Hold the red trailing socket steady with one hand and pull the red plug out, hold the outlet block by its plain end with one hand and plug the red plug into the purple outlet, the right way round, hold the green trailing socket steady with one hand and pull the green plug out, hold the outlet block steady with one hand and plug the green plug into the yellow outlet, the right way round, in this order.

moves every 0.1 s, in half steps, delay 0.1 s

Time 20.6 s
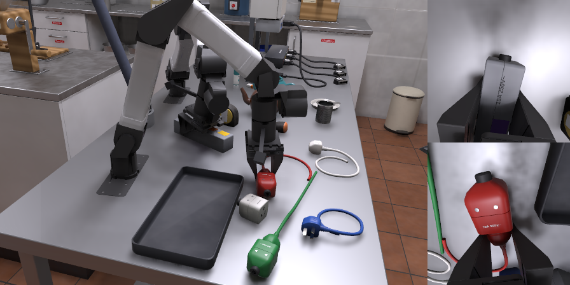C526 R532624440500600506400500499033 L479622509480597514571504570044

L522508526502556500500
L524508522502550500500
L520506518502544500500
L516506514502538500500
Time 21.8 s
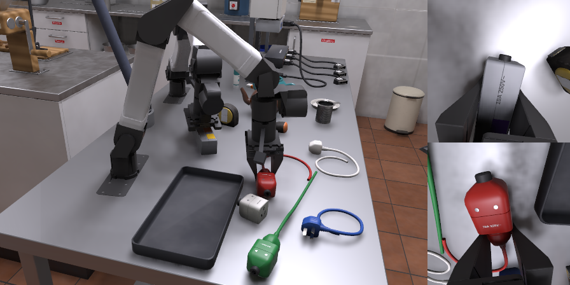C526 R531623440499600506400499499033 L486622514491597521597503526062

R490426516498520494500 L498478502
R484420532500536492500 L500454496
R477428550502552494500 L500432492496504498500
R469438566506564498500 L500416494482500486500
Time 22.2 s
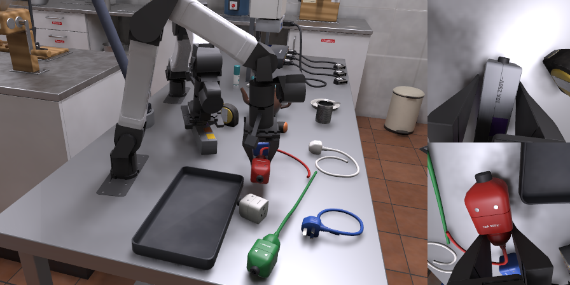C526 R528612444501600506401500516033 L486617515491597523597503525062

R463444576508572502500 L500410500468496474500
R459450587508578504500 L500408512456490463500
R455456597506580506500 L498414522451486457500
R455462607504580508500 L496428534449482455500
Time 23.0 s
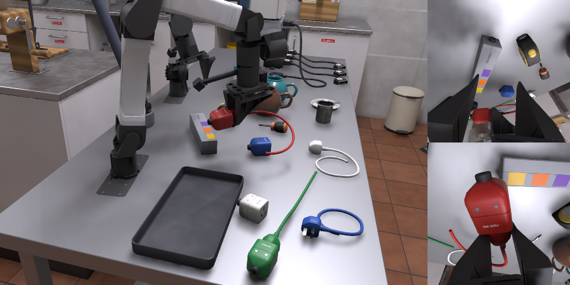C526 R512598480500599512461490592033 L484588522538587468586480548062

R452480615502580516500 L485462540430484467500
R457482609502580518500 L485470538432488469500
R457482601502580518500 L486478532438490471500
R463484592502576520500 L486486524444492475500
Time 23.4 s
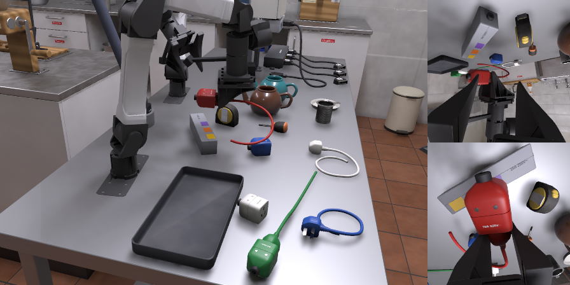C526 R503595501496599513513487598033 L481581530558556441576488564062

R469488582500572520500 L488490516452494477500
R477490568500562520500 L492496508460494483500
R483490554500550516500 L500498496468494488500
R492492534502532510500 L514504482482496492500
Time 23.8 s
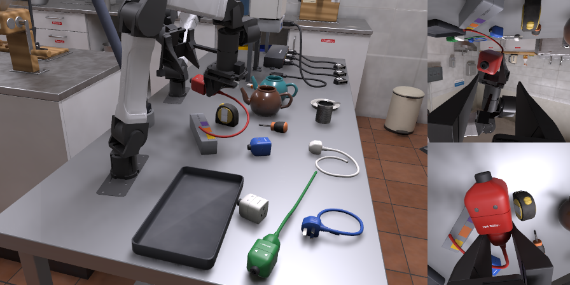C526 R498593514490598515556493583033 L480580532567528432572498570062

L524506474492500494500
L520504480
hold
hold
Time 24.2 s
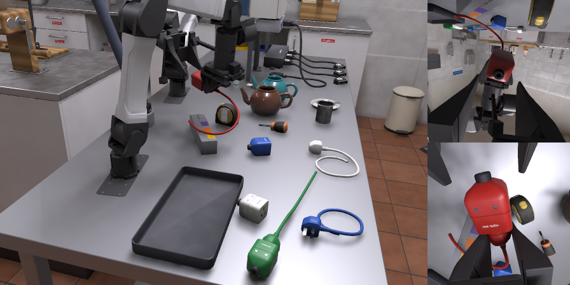C526 R498593517489598516564495577033 L483580529569522431571500570062

hold
L508508490506496494500
L516510482512494490500
L522510476514494488500
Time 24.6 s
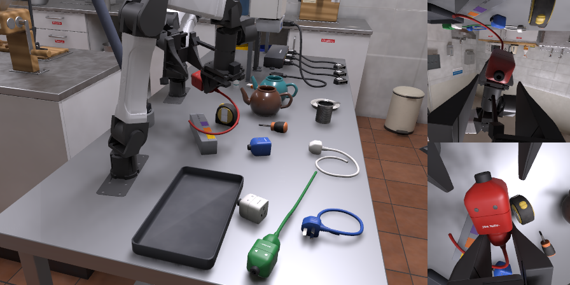C526 R498593517489598516564495577033 L484581527570522433570495571062

L524504474508496492500
L522500476502498496500
L516498482500498498500
L508496488
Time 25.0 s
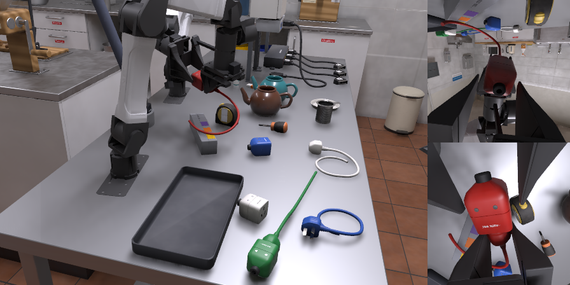C526 R498593517489598516564495577033 L488582524573522435568489572062

hold
L502498496
hold
L502498498498500500460
L502498498498500500460
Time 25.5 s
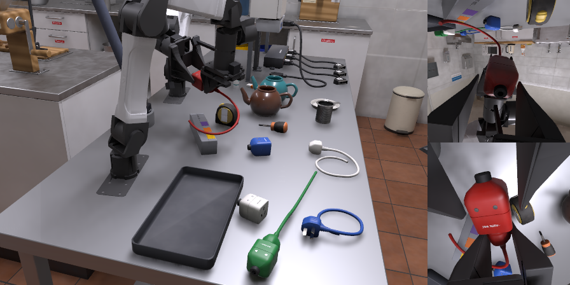C526 R498593516489598516563495577033 L489582523573522436568489573058

L500498496500502500460
L500504498506504498460
L500504498506502498490
L500504498506502498490
R502498500498504500500 L498504498506504498490
R534512478488508488500 L492504498506506498500
R573524453476512474500 L488504500508508498500
R605532429467518462500 L484506500508512500500
R635540402455522451500 L478506500510514500500
R660544382447526443500 L474506500510516498500
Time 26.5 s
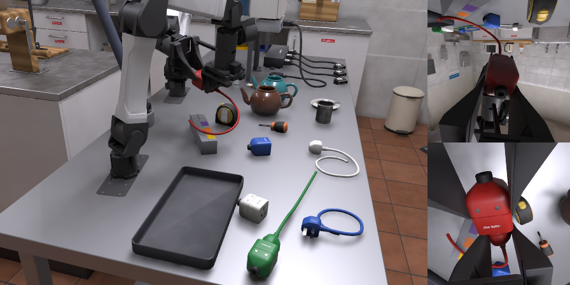C526 R500593516492598516563493577033 L488582523573521435568492573042

R680546362441530435500 L470506500512516500500
R690548351435534433500 L466506498510518500500
R666538366445532443500 L466500496506518502500
R579516433468512470500
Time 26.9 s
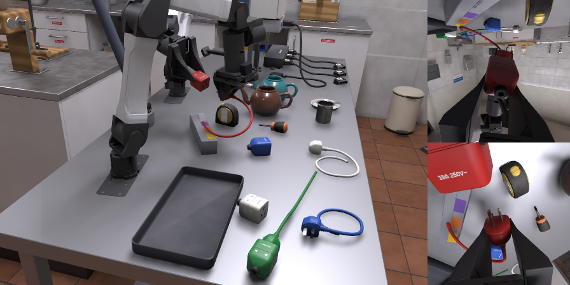C526 R521599500516599493571493570033 L485583523569523432572487569042

R526500482486500484500
R510498498
hold
hold
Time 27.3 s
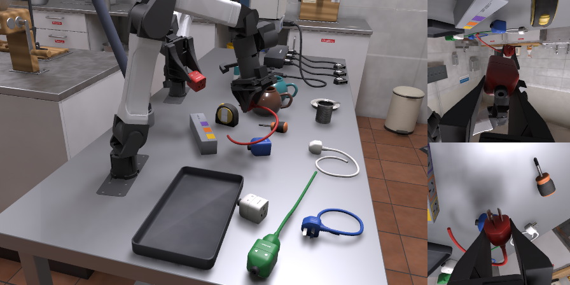C526 R526600496524596484572493569033 L484583523568525431573487567042

hold
hold
L504514510502502508500
L510536524508500514500
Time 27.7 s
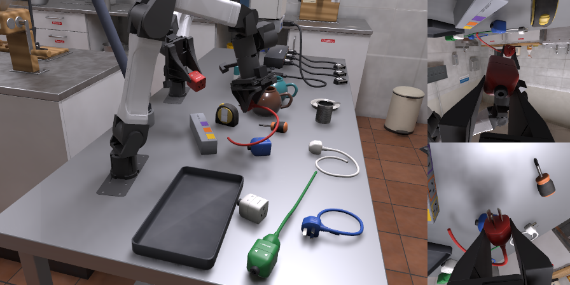C526 R526600496524596484572493569033 L484583523568525431573487567042

L517558540510496522500
L523570548512492526500
L525580552512486532500
L525584546510482534500
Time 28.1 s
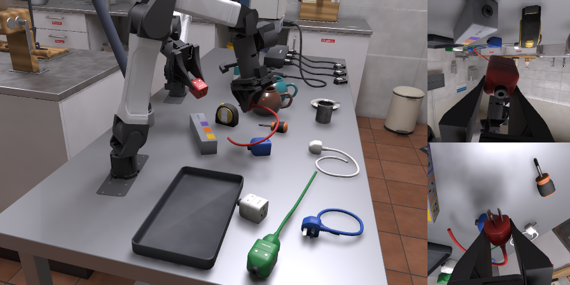C526 R526600496524596484572493569033 L488594531565540435573493568042

L524582536506478532500
L522576526502478528500
L514564514500486518500
L506550506
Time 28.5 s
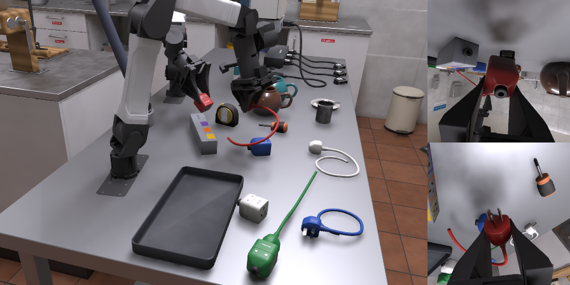C526 R526600496524596484572493569033 L492610537563555445564503577042

L502528500498498502500
L500516502500498502500
hold
hold
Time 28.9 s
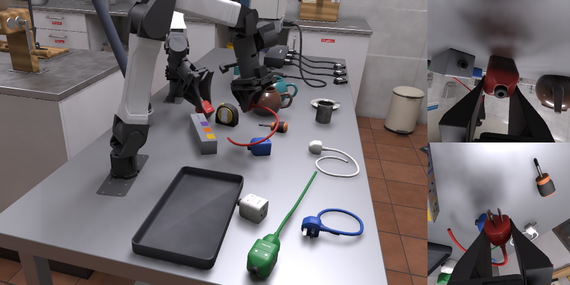C526 R526600496524596484572493569033 L492613536563554444563507578042

R496500504496488500500 L500516510506500502525
R490504510494476502500 L498514510
R484508514492462504500 L496506512
R480510518490452506500 L492490516
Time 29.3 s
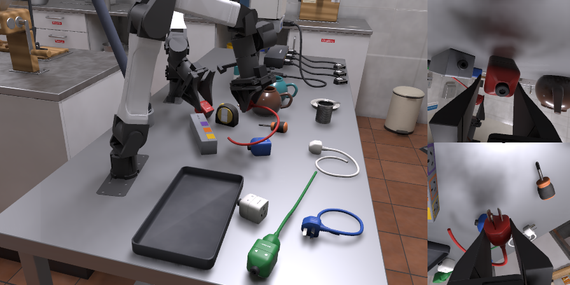C526 R525600497524596485565496576033 L492613536563555445563506578067

R474512520490444508500 L488464516
R470514524490438510500 L484440510500502500500
R468514526490434512500 L482440494504512502500
R468516524490434512500 L482458478510526506500
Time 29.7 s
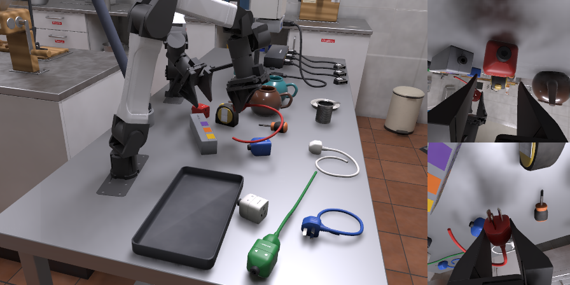C526 R519603500524596487533504594033 L490606539562557445564505577067

R468518524492436514500 L483480458516540508500
R470516522494440514500 L485496444518550510500
R472518516496448514500 L491510434516558508500
R474518510498456516500 L495514430510562508500
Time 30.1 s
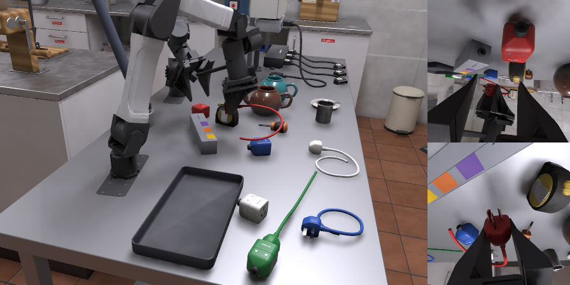C526 R513606504519598491492511599033 L487603531542565437582502557067

R478518504500468516500 L499516434504556506500
R482518502502478516500 L501514446500546504500
R488514500 L500510466500530502500
hold
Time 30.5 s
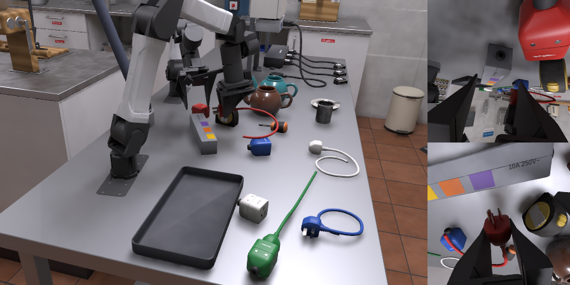C526 R509609505510599494473509596033 L486607520516568429597504526067

R498504502500498502500
hold
hold
hold
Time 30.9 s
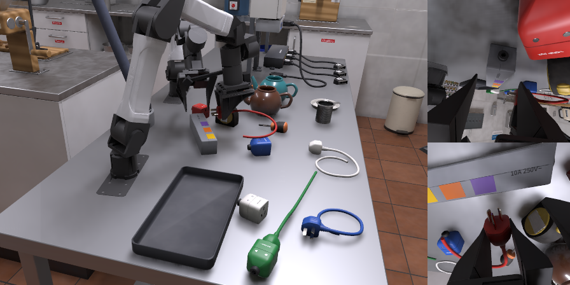C526 R509609505509599494471509595033 L486607519514569429597504523067

R504500494498500502500 L500514492498500500494
R508504488 L498532486496500502500
R508518486498502502500 L498550486
R508534486498502502500 L498556490498500502500
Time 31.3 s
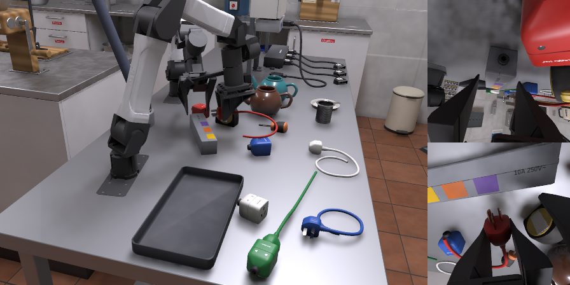C526 R510610503509599493472509595033 L486612517513567427597505522061

R504550488 L498548496498500502500
R504558490498500504500 L498536500
R502550494498500502500 L496520500
R502538496
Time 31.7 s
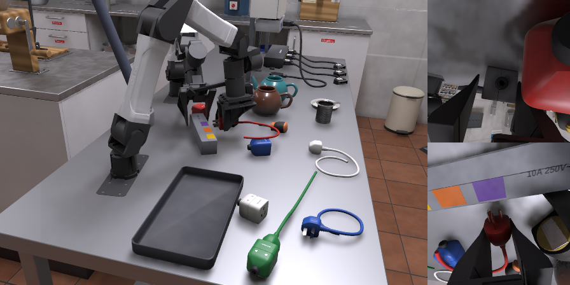C526 R510619502507599491472510595033 L486619516513567427597505522061

R502522496
hold
hold
hold
R496504502 L498504502500500502460
